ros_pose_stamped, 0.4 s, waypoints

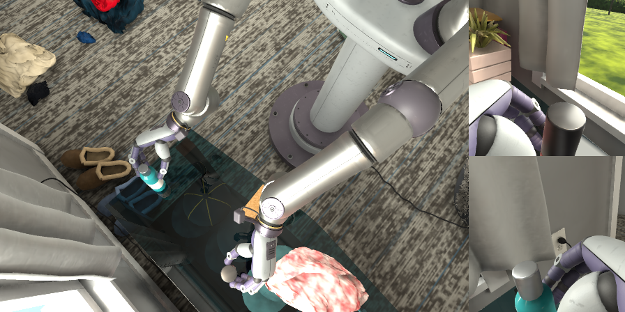R 789 -138 643, 56 40 -73, 59 -81 0, 38, tips 17 24 137, 25 78 138, 6 77 138, -14 73 134. L 794 200 630, 61 -24 -76, -37 -93 0, 34, tips 17 -25 137, 25 -77 138, 6 -74 138, -14 -72 134. Camera 781 188 1412, -23 -25 -94, -74 68 0
right_pose: {position: {x: 0.7889, y: -0.1377, z: 0.6430}, orientation: {x: -0.884, y: -0.287, z: -0.351, w: 0.114}}
right_gripper: {position: 0.0376}
right_thumb: {thumb_x: 0.0166, thumb_y: 0.0235, thumb_z: 0.1371}
right_index: {index_x: 0.0249, index_y: 0.0785, index_z: 0.1382}
right_middle: {middle_x: 0.0055, middle_y: 0.0768, middle_z: 0.1378}
right_ring: {ring_x: -0.0138, ring_y: 0.0732, ring_z: 0.1341}
left_pose: {position: {x: 0.7943, y: 0.1996, z: 0.6301}, orientation: {x: 0.920, y: -0.176, z: 0.343, w: 0.066}}
left_gripper: {position: 0.0337}
left_thumb: {thumb_x: 0.0166, thumb_y: -0.0251, thumb_z: 0.1368}
left_index: {index_x: 0.0248, index_y: -0.0768, index_z: 0.1382}
left_middle: {middle_x: 0.0055, middle_y: -0.0737, middle_z: 0.1376}
left_ring: {ring_x: -0.0136, ring_y: -0.0716, ring_z: 0.1340}

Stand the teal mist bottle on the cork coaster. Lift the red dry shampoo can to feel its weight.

right_pose: {position: {x: 0.7896, y: -0.1369, z: 0.6477}, orientation: {x: -0.884, y: -0.287, z: -0.351, w: 0.113}}
right_gripper: {position: 0.0203}
right_thumb: {thumb_x: 0.0176, thumb_y: 0.0401, thumb_z: 0.1336}
right_index: {index_x: 0.0239, index_y: 0.0658, index_z: 0.1360}
right_middle: {middle_x: 0.0055, middle_y: 0.0708, middle_z: 0.1362}
right_ring: {ring_x: -0.0137, ring_y: 0.0707, ring_z: 0.1340}
left_pose: {position: {x: 0.7942, y: 0.1995, z: 0.6348}, orientation: {x: 0.920, y: -0.176, z: 0.343, w: 0.066}}
left_gripper: {position: 0.0153}
left_thumb: {thumb_x: 0.0176, thumb_y: -0.0412, thumb_z: 0.1335}
left_index: {index_x: 0.0237, index_y: -0.0649, index_z: 0.1359}
left_middle: {middle_x: 0.0055, middle_y: -0.0707, middle_z: 0.1366}
left_ring: {ring_x: -0.0138, ring_y: -0.0700, ring_z: 0.1340}
